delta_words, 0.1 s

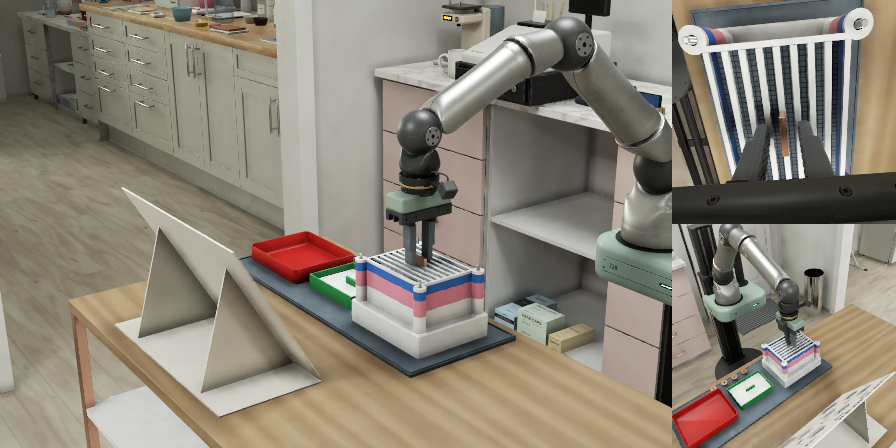R 133 619 1606, 0 100 0, -83 0 -56, 26. Base. Camera 771, -1 33 94, 100 2 0

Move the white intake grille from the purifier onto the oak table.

R down 2 tipaway 0
